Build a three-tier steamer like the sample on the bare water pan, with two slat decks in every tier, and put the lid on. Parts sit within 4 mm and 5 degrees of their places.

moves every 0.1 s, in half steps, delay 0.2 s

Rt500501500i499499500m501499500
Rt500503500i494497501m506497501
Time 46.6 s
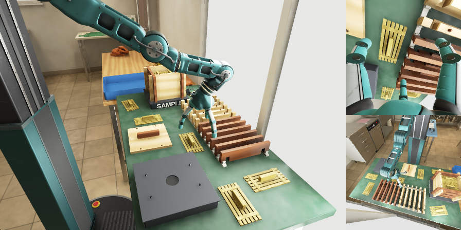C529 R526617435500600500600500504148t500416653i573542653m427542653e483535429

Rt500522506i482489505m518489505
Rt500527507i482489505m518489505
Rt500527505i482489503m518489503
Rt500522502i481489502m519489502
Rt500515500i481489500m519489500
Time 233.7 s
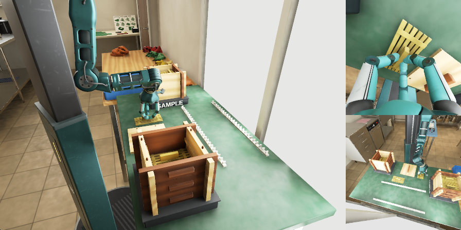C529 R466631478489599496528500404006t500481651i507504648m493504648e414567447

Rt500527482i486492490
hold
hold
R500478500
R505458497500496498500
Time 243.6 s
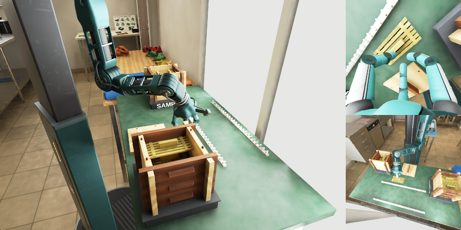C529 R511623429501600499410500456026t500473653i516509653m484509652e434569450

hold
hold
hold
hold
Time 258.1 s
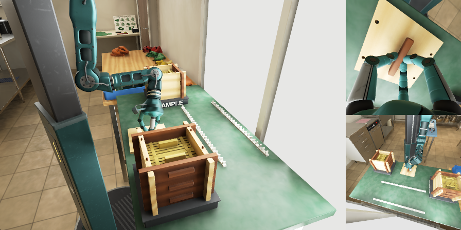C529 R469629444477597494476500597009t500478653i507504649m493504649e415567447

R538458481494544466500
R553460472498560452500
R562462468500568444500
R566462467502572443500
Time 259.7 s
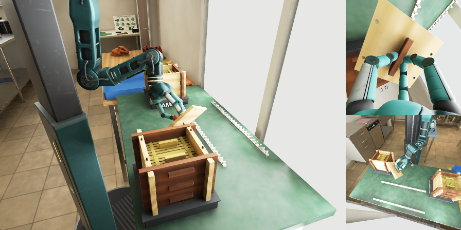C529 R504599426564564458572431506009t500478653i507504649m493504649e416567452

R493454453542574463500
R492450450540574463500
R493450447541574461500
R493454440542572463500
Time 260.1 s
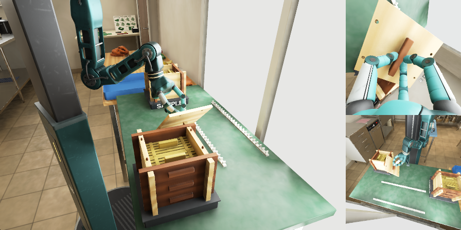C529 R503590416552564443531424443009t500478653i507504649m493504649e420568454

R494456434544572466500
R493462430547572469500
R490466425549572469500
R485472420552570474500
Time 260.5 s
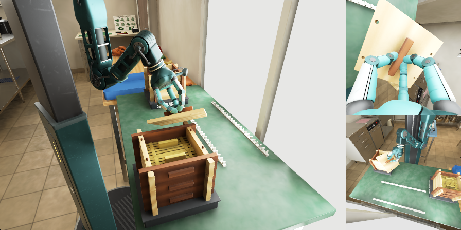C529 R501580403537571440473446420009t500478653i507504649m493504649e430569452

R484478417555570479500
R482488415555568487500
R481498419550566496500
R483514430536556503500
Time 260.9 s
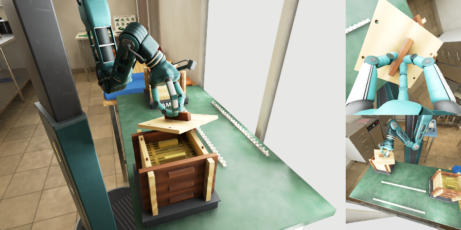C529 R498575386524586455426487434009t500478653i507504649m493504649e441567438

R485524445523544508500
R491516471511524507500
R498504493501508502500
hold
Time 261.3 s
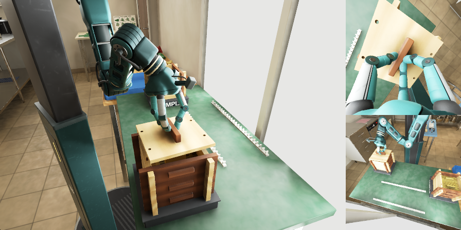C529 R494577371508597476405501469009t500478653i507504649m493504649e447563424

hold
hold
hold
R500504500
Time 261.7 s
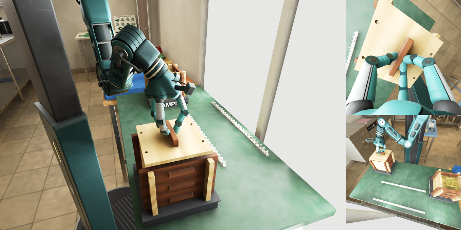C529 R493578370506597477404500473009t500478653i507504649m493504649e447562424

R498508500500498500500
R498510501
R498510501
R500512500
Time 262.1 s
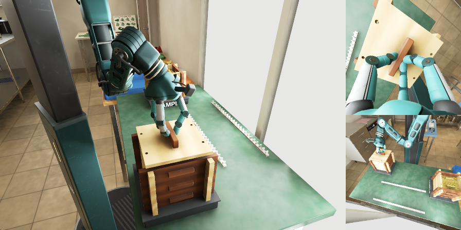C529 R493579370506597477404500473009t500478653i507504649m493504649e447563424

R500512500
R500508500
hold
hold
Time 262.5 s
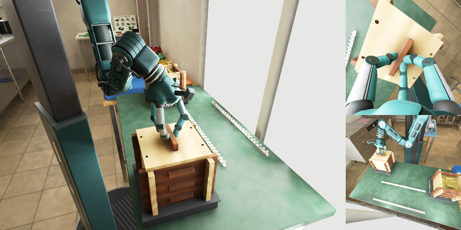C529 R493582370506597477404500472009t500478653i507504649m493504649e446563425

Rt500490499i507504499m493504499
Rt500486499
Rt500486499i507504499m493504499
Rt500492500i510506501m490506501
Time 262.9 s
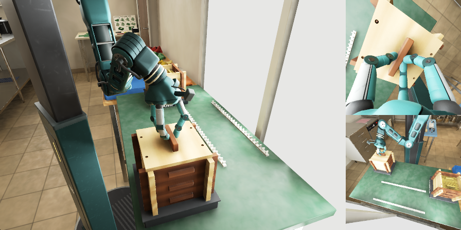C529 R493582370506597477404500472013t500474652i509505647m492505648e446563425

Rt500503501i505503504m495503504
Rt500508501i501500504m499501504
Ri497498502m503498502
Rt500505500i498499502m502499502
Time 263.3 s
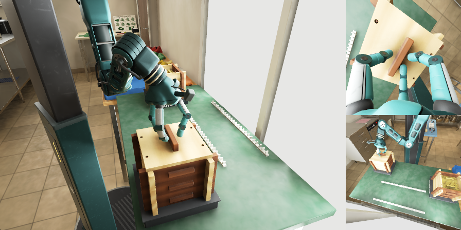C529 R493582370506597477404500472034t500466653i518511650m482510650e446563426

Ri499499501
Rm500500501
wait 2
R500488500
R500474500
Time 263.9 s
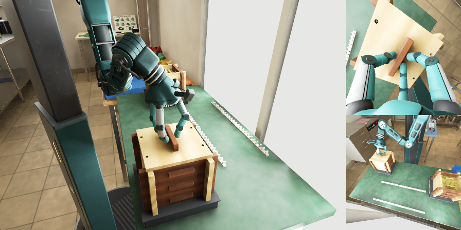C529 R493582370506597477404500472026t500473653i516509652m484509652e446563426

R500462500
R500454500
R500456500
R500464500
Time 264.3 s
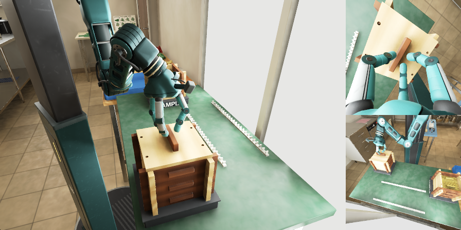C529 R493576370507597477404500472026t500473653i516509652m484509652e447562423

R500480500
hold
hold
hold
